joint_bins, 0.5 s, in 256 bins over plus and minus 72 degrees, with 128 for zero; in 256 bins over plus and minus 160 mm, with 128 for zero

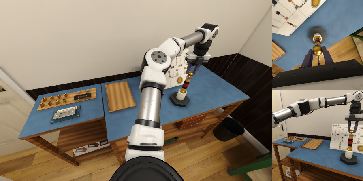R joints -11 111 99 54 67 95 -51, 861 -189 264, -1 0 -100, 15 -99 0, 32. Torso joints 687. Base. Head 13 44. Camera 250 19 632, 70 16 -69, 23 -97 0

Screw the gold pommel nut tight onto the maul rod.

128 128 128 128 128 128 128 1 128 128 128 128 128 128
